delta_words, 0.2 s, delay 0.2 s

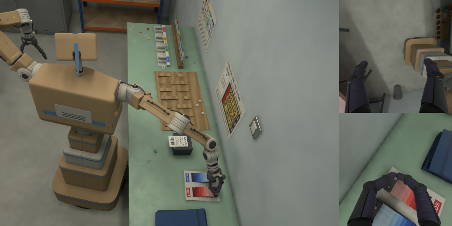R 487 1457 604, 32 79 -52, -85 0 -52, 0, tips 0 -8 146, 0 9 147. L -661 1293 1351, 0 100 0, 99 0 -16, 126, tips 0 75 146, 0 -74 147. Base. Camera 1528, 12 79 60, 99 -15 0

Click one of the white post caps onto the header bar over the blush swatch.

R down 2 near 1 open 1t500505498i500493497 L right 0 tipaway 0 B500500500
